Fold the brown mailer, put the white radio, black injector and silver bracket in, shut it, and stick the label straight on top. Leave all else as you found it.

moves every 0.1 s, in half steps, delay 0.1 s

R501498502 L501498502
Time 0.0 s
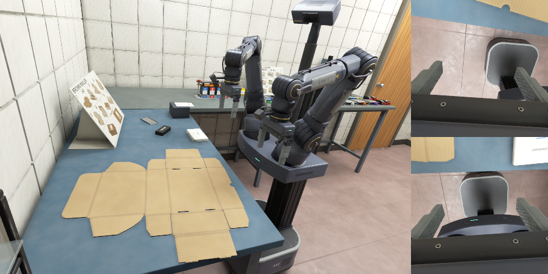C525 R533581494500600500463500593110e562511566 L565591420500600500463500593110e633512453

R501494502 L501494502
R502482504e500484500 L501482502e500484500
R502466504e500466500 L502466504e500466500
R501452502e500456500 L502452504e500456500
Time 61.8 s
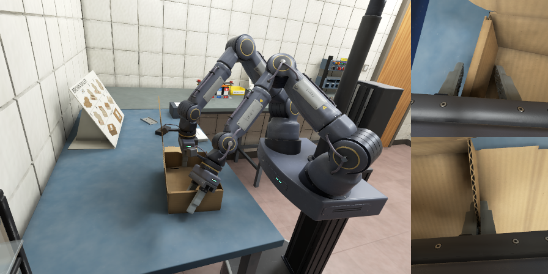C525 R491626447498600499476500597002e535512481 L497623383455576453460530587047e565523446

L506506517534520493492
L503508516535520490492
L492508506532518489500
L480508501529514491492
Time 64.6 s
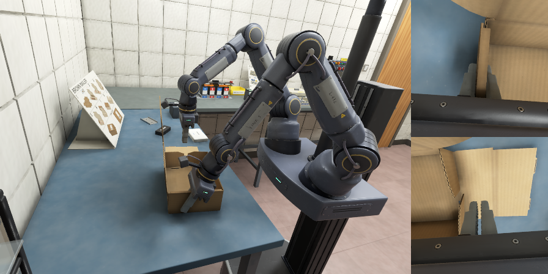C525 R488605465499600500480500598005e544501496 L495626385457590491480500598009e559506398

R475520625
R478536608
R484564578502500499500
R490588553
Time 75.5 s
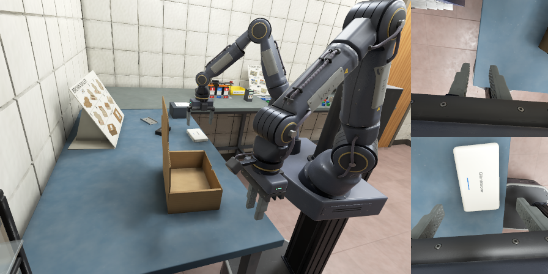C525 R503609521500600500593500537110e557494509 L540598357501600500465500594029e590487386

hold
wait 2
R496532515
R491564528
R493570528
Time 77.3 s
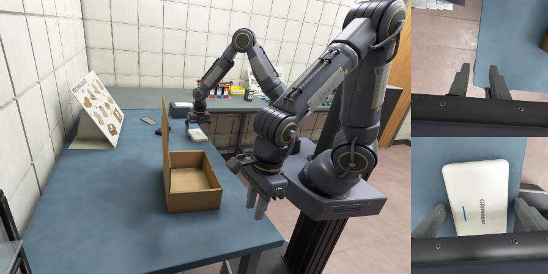C525 R502628525500600500593500538101e543504511 L540598357501600500465500594029e590487386

R502498499501500502495
hold
R502498499500500500495
hold
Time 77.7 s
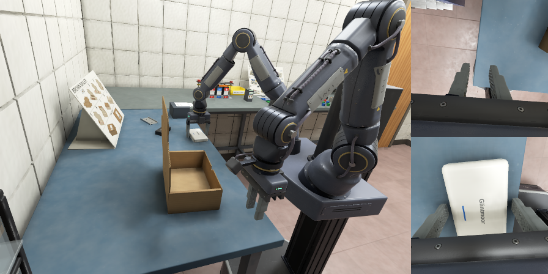C525 R502628525500600500593500538091e543504511 L540598357501600500465500594029e590487386

R501500502500500500495
hold
R502498499500500500495
hold
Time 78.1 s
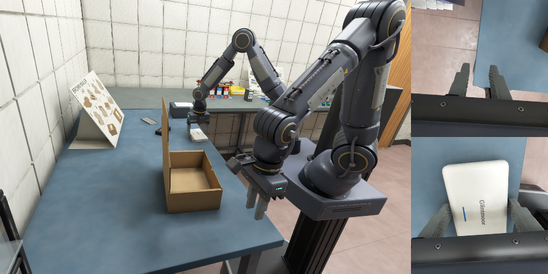C525 R502628525500600500593500538081e543504511 L540598357501600500465500594029e590487386

R502498499500500500495
hold
hold
hold
R502474499500500500495
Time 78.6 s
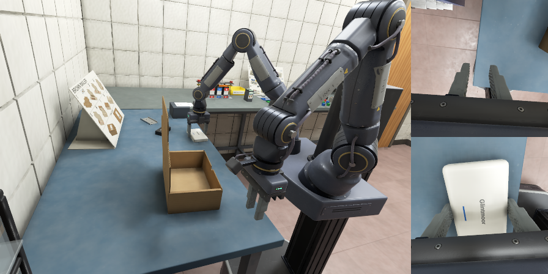C525 R502628525500600500593500538080e543504511 L540598357501600500465500594029e590487386

R502448495500498500500
R501426464500484500500
R499416429500466500500
R499420405500456500500
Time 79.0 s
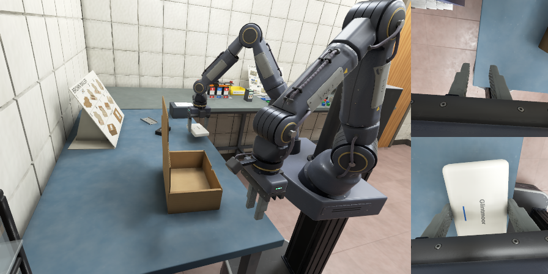C525 R502617521500600500589500545080e549499509 L540598357501600500465500594029e590487386

R501432391500454500500
R503444386500452500500
R504450383500450500500
R505458380500450500500
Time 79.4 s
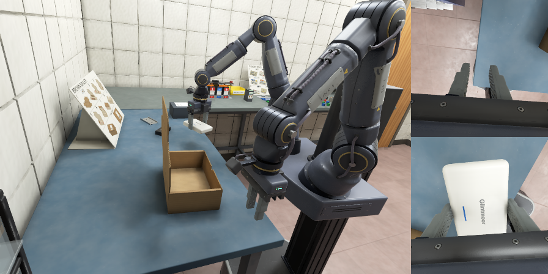C525 R501603498500600501569500573080e559492504 L540599357501600500465500594029e590487386

R504464378498450501500
R504472378498450501500
R504476374500448500500
R502484375500448500500
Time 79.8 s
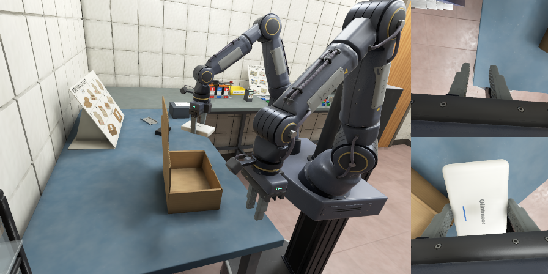C525 R502596471500600500537500593080e560491498 L540598357501600500465500594029e590487386

R499494377499450498500
R491506378499452498500
R482514378498454501500
R464528393498456501500
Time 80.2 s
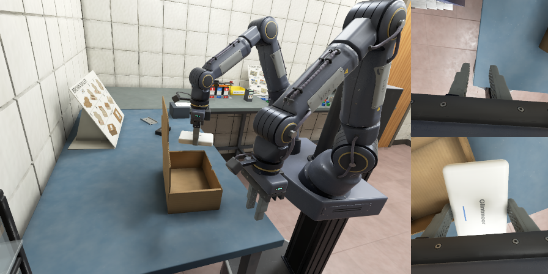C525 R500597441501600501497499600080e552496482 L540599357501600500465500594029e590487386

R452536408498460501500
R463528447498476501500
hold
hold
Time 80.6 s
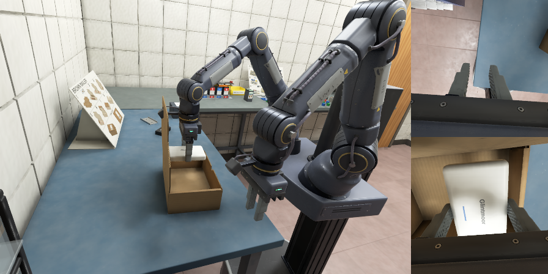C525 R492602428500600500477500597080e544504473 L540599357501600500465500594029e590487386

hold
hold
hold
hold
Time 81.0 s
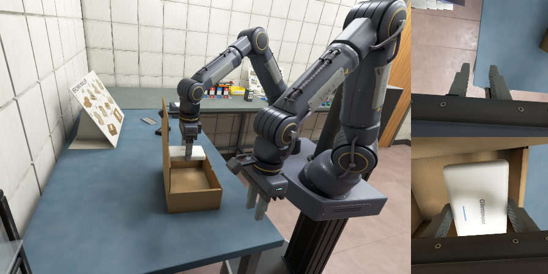C525 R493602429500600500478500597080e544504473 L540599357501600500465500594029e590487386

R500496504
hold
hold
R503498501
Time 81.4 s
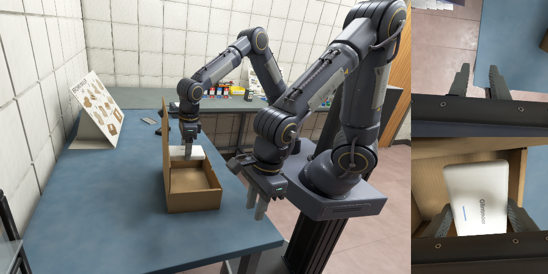C525 R492602429500600500478500598080e544504473 L540599357501600500465500594029e590487386

hold
R503514501
R503544501
R504568503
R503574501500498500500
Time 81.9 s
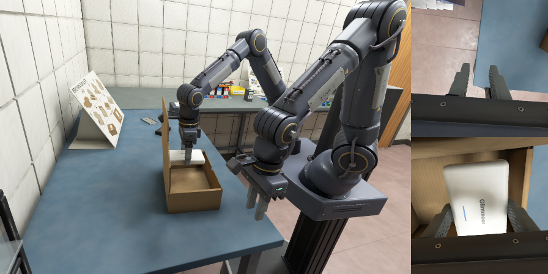C525 R492609429500600500478500597080e543506472 L540599357501600500465500594029e590487386

R504568503
R504554503
R501542502
R501534502
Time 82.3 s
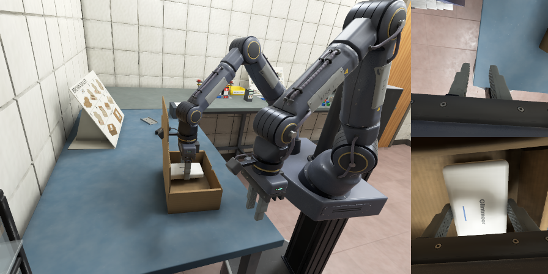C525 R493624429500600500477500597080e537513468 L540599357501600500465500594029e590487386

R501526502501500502512
hold
R503500501500500500500
hold
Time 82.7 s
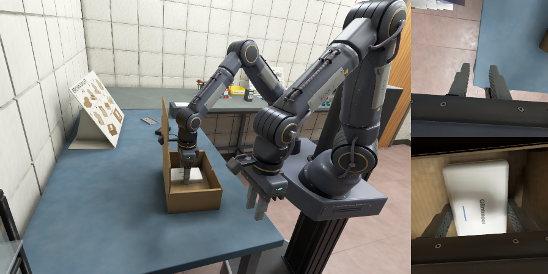C525 R493627429500600500477500597082e536515467 L540599357501600500465500594029e590487386

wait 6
R503498501
hold
hold
hold
R503456501
R503412501
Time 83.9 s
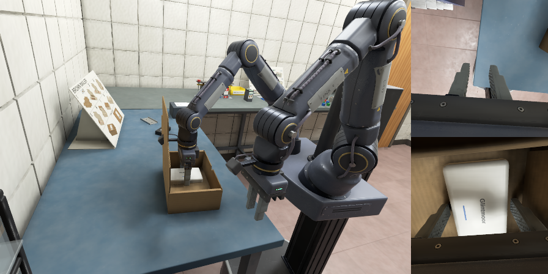C525 R493627429500600500477500597092e537513468 L540599357501600500465500594029e590487386

R503390501
R500396509500498500497
R493420550500490500500
R485444594500480500500
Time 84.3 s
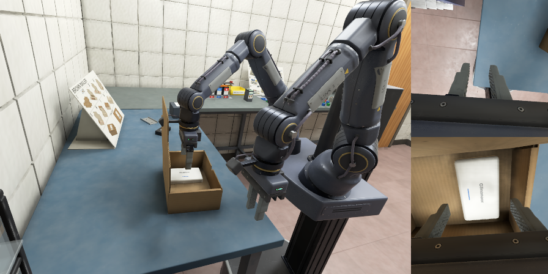C525 R492605430500600500476500597092e544504476 L540599357501600500465500594029e590487386

R478470626500474500500
R473486633500472500497
R471498629502470499500
R466504627502468499500
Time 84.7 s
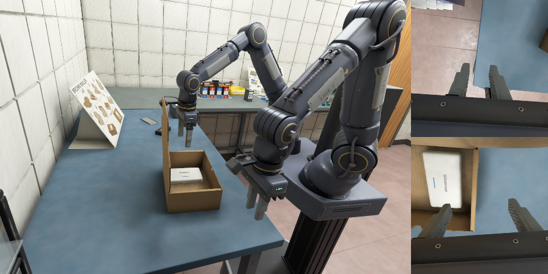C525 R487599456500600500458500591086e545500493 L540599357501600500465500594029e590487386

R460510630500466500500
R457512629500464500496
R454516626500464500500
R450518622500464500500
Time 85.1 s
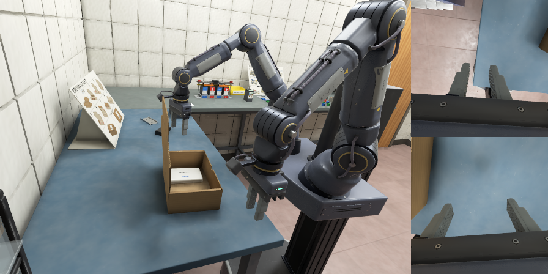C525 R478602483500600500436500577082e542504506 L540599357501600500465500594029e590487386

R448520618501462502500
R449518620501462502495
R448518618501464502500
R445518622501464502500
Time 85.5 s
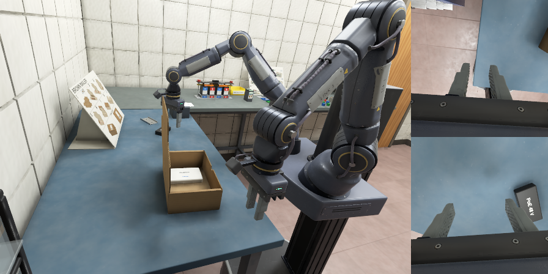C525 R467606509500600499418500557077e536513517 L540599357501600500465500594029e590487386

R451514621501464502500
R459510619503466501500
R477504573500478500500
R492502526500492500500
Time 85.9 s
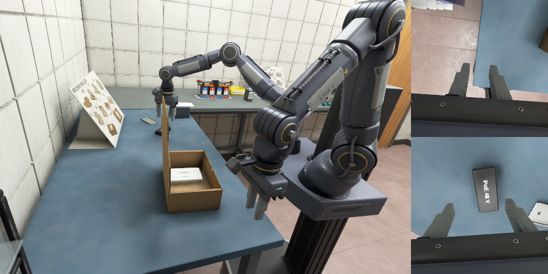C525 R457609534500600500406500535077e531524525 L540598357501600500465500594029e590487386

hold
hold
hold
hold
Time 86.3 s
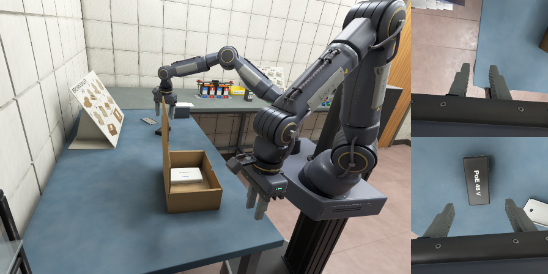C525 R457609535500600500406500534077e530525525 L540598357501600500465500594029e590487386

R503496496
R502496495
hold
hold
hold
